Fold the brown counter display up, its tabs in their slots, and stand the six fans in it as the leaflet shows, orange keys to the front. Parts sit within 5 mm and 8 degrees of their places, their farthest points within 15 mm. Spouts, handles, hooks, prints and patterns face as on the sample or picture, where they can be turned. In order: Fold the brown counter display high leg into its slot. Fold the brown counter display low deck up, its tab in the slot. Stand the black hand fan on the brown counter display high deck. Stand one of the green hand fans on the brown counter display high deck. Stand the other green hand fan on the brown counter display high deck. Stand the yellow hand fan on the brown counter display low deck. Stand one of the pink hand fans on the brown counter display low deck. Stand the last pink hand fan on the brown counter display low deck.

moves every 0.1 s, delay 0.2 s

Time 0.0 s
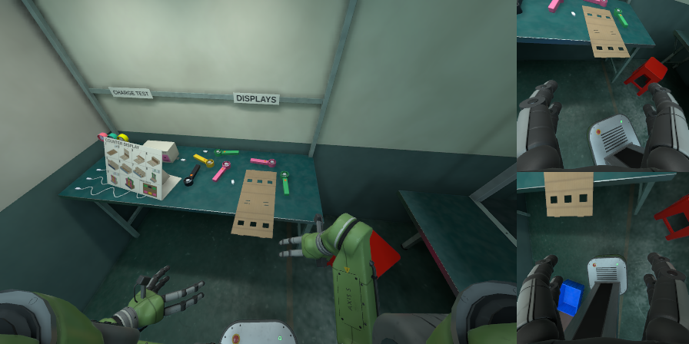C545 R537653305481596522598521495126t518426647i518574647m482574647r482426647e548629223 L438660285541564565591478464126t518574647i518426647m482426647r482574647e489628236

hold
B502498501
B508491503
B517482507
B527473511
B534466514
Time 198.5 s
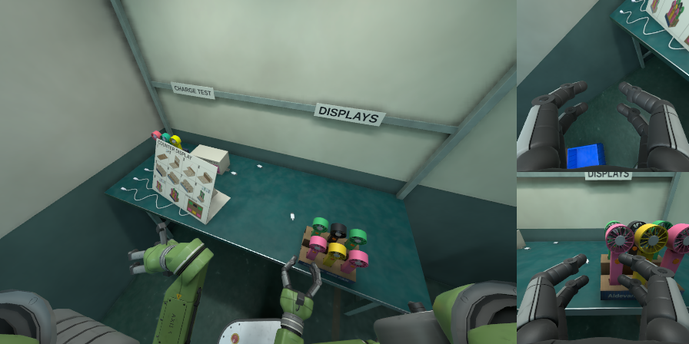C545 R537662297537508593593498463045t519469646i518530646m482531646r482469646e589642244 L413642300423557527560553560045t518530647i518469647m482469647r482531647e444647221

hold
hold
hold
hold
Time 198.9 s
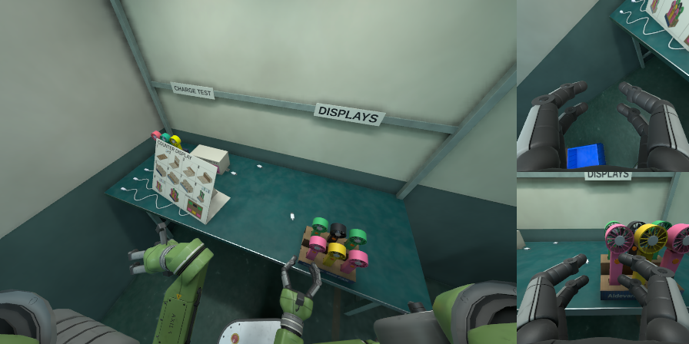C545 R537662297537508593593498463045t519469646i518530646m482531646r482469646e589642244 L413642300423557527560553560045t518530647i518469647m482469647r482531647e444647221

hold
hold
R500500500
hold
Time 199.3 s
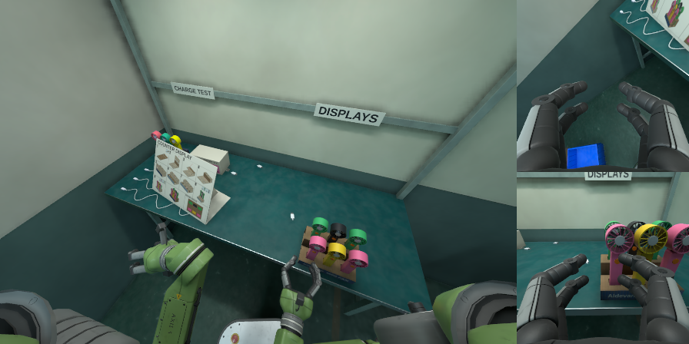C545 R537662297537508593593498463045t519469646i518530646m482531646r482469646e589642244 L413642300423557527560553560045t518530647i518469647m482469647r482531647e444647221

hold
hold
hold
hold
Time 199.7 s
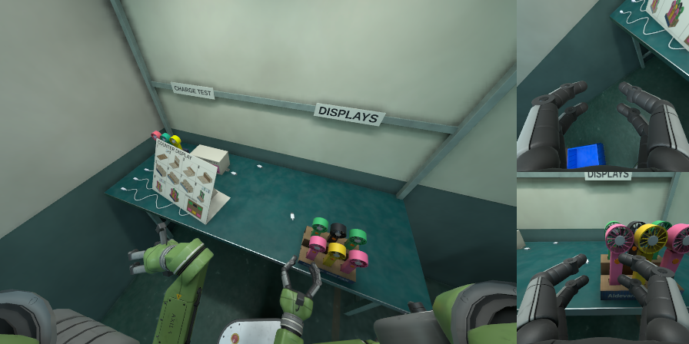C545 R537662297537508593593498463045t519469646i518530646m482531646r482469646e589642244 L413642300423557527560553560045t518530647i518469647m482469647r482531647e444647221

done
